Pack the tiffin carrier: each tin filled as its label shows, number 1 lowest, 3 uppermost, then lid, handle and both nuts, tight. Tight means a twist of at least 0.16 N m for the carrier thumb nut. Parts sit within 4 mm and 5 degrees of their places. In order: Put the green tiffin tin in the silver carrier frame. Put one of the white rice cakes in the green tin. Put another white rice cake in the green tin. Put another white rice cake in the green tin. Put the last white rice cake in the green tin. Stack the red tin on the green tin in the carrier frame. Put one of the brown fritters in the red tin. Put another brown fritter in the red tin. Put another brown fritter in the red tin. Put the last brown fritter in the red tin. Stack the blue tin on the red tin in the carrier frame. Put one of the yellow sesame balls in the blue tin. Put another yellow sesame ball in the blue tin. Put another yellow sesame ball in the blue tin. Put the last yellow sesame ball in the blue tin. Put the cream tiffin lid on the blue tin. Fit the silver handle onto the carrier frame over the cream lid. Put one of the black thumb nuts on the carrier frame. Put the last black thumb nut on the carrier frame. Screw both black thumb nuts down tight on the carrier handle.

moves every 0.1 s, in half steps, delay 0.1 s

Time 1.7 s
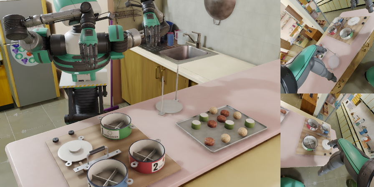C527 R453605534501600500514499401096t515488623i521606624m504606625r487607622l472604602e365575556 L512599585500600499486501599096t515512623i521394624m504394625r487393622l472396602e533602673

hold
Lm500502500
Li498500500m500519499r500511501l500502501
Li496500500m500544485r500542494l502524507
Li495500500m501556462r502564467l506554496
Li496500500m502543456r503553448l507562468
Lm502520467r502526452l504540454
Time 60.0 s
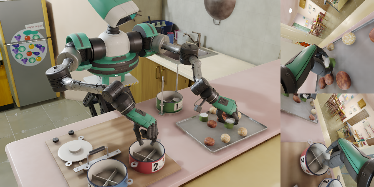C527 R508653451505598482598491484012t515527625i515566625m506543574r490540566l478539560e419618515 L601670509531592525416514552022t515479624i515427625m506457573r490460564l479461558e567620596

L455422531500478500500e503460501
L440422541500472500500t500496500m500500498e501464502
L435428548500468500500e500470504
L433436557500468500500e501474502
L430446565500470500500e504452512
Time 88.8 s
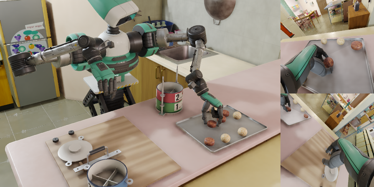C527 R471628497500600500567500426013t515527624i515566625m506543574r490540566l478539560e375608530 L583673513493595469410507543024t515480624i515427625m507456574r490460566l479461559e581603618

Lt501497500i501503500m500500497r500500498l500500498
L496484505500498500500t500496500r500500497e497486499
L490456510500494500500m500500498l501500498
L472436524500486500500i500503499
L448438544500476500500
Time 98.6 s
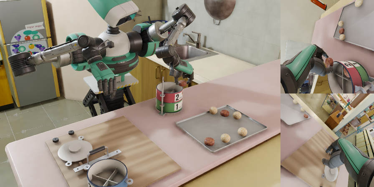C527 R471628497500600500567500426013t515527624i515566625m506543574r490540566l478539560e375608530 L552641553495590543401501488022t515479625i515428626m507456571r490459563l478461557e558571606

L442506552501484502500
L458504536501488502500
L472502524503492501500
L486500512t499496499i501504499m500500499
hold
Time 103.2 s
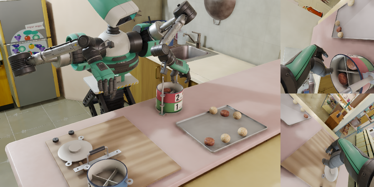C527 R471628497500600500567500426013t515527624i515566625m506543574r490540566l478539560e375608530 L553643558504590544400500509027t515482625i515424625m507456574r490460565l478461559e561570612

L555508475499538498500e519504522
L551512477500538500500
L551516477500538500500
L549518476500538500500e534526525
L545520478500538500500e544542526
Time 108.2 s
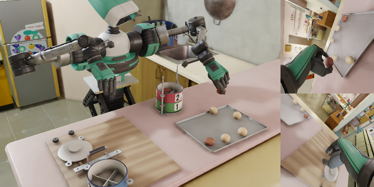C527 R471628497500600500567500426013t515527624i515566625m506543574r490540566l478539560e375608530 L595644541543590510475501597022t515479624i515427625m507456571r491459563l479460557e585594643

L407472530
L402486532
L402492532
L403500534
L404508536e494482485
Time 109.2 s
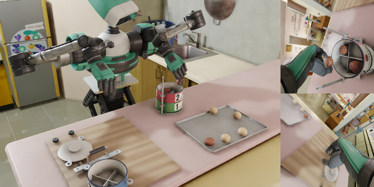C527 R471628497500600500567500426013t515527624i515566625m506543574r490540566l478539560e375608530 L550642559543590511475500597022t515478624i515427625m507456571r491459563l479460557e581585640

hold
L498502501
hold
hold
hold
L499522498
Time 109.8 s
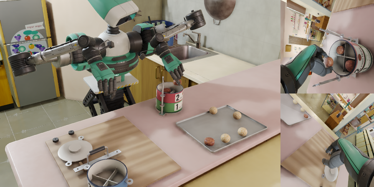C527 R471628497500600500567500426013t515527624i515566625m506543574r490540566l478539560e375608530 L547643560543590511475500597021t515478624i515427625m507456571r491459563l479460557e581585638

L499546498
L499556498
L502552499
L500542500498502501500
L501530502
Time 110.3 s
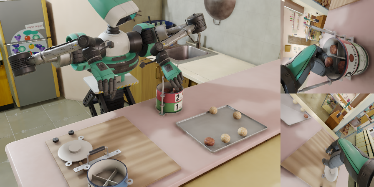C527 R471628497500600500567500426013t515527624i515566625m506543574r490540566l478539560e375608530 L547655559543590511475499597021t515478624i515427625m507456571r491459563l479460557e582588635

L501514502e499500498
hold
hold
hold
Lt500499500i500501500
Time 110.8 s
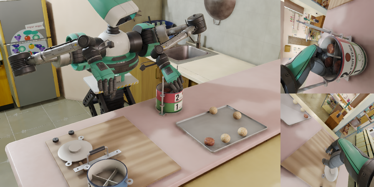C527 R471628497500600500567500426013t515527624i515566625m506543574r490540566l478539560e375608530 L548658559542590511476500597021t514478624i515428625m507456571r491459563l479460557e582589634

Lt501500500i500499500
Lt500501500
Lt500502500i500498500
Lt500503500i500497500
hold
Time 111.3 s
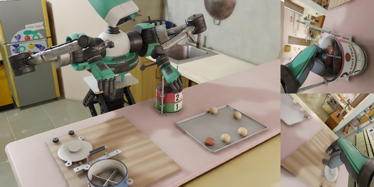C527 R471628497500600500567500426013t515527624i515566625m506543574r490540566l478539560e375608530 L548658559542590510476500597022t514479624i514428625m507456571r491459563l479460557e582589634

Li500496500
Lt501503500
Li500496500
Li500495500
L499484498i500495501
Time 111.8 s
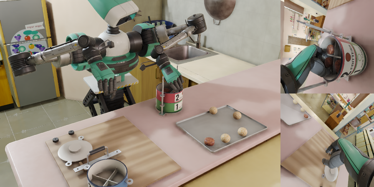C527 R471628497500600500567500426013t515527624i515566625m506543574r490540566l478539560e375608530 L548658559542590510476500597024t514480624i514427624m507456571r491459563l479460557e582589634

L499456498t502503500
L502432487499496503500m500500501
L509422470498490508500t500501500i500501500m500500502r500500502l500500501
L520438444494486514500i501502500l500500502e490480490
L530472420491482521500t500500501m500500502e493492474
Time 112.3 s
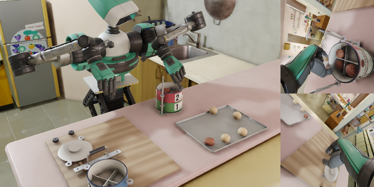C527 R471628497500600500567500426013t515527624i515566625m506543574r490540566l478539560e375608530 L549643555538592511472500596029t515483624i514422625m507456572r491459564l479460557e581586636

L538500407488480525500r499501501e493508458
L541516403488480525500r500501501l500501501
L541522403485480524500
L542524405485478524500r500500501
L540526406485478522500e490524448
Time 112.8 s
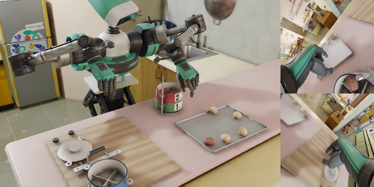C527 R471628497500600500567500426013t515527624i515566625m506543574r490540566l478539560e375608530 L558645529515599506454501589028t515483625i515424625m507456574r490460566l478461559e579588626

L539528404485480522500e488526448
L537530405484480520500e484528445
L535532404482478521500e481532444
L533534405482478521500e477538444
L531536406481480519500e472544440
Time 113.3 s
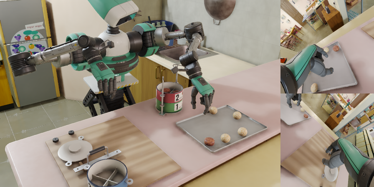C527 R471628497500600500567500426013t515527624i515566625m506543574r490540566l478539560e375608530 L567652503493600494437500578028t515483625i515424625m507456574r490460566l478461559e575595610

L527538411482480517500e467546443
L523534420482482517500e464540446
L517528439484484513500
L511522458490488507500
L506512474493494504500
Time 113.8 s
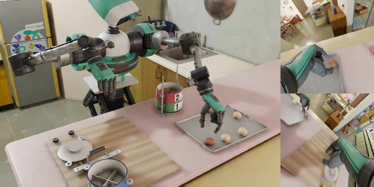C527 R471628497500600500567500426013t515527624i515566625m506543574r490540566l478539560e375608530 L573661482481596479425500566028t515483625i515424625m507456574r490460566l478461559e566606595

hold
hold
hold
hold
hold
L500518500t500502500i500497500
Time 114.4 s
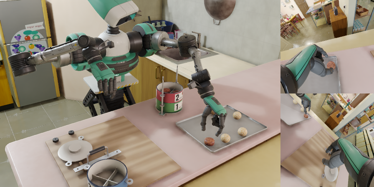C527 R471628497500600500567500426013t515527624i515566625m506543574r490540566l478539560e375608530 L573662480480595476424500565028t515483625i515424625m507456574r490460566l478461559e564608593

L501536502
L501544502
L503542501
L500534500
L500522500
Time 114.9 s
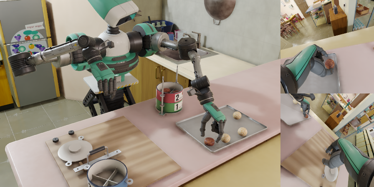C527 R471628497500600500567500426013t515527624i515566625m506543574r490540566l478539560e375608530 L574670480480595476424500565031t515485625i515421625m507456574r490460566l478461559e564612593

L500510500
hold
hold
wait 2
Lt500494500i500505500
hold
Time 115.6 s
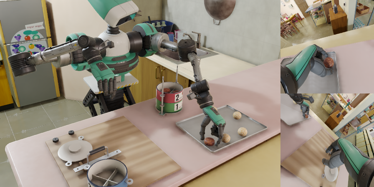C527 R471628497500600500567500426013t515527624i515566625m506543574r490540566l478539560e375608530 L574673480480595476424500565031t515485625i515421625m507456574r490460566l478461559e564614592

Li500505500
Lt500495500i500504500
Lt500500499i500501500
Lt500497499i500502500r500500499
L498484505m500500498r500500498l501500499
L495456512500502500500i500503500r500500497l501500498
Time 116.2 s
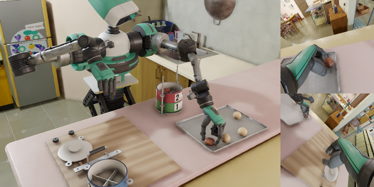C527 R471628497500600500567500426013t515527624i515566625m506543574r490540566l478539560e375608530 L573673480480595476424500565024t515480624i515426625m507456574r490460566l478461559e564614592

L491436530500506500500m500500497e530458534
L483432557500512500500e546450557
L477434576501516502500t500497500l500499499e553454574
L474438582503518501500i500503499r500499499
L468444583503518501500
